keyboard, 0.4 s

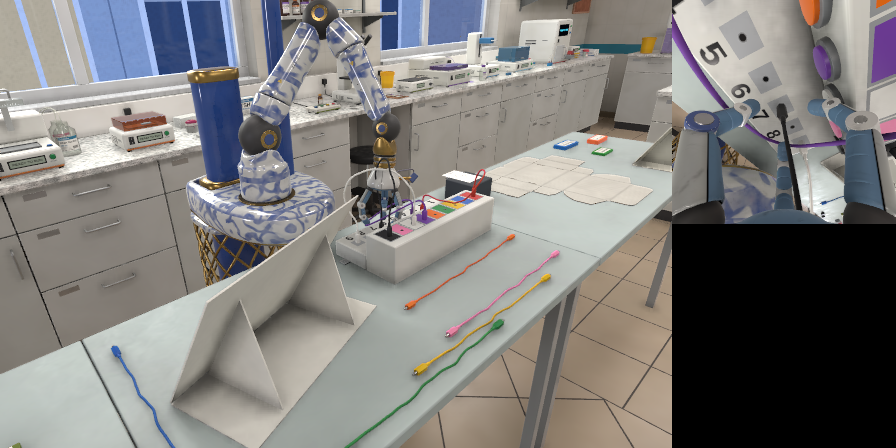R 105 509 1104, -7 99 -14, -22 -15 -96, 64, tips 0 -39 147, 34 19 147, -36 21 146. Base. Camera 593, -2 42 91, 100 4 0

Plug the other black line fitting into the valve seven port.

> d4 r18 w18 middle 2 -1 1
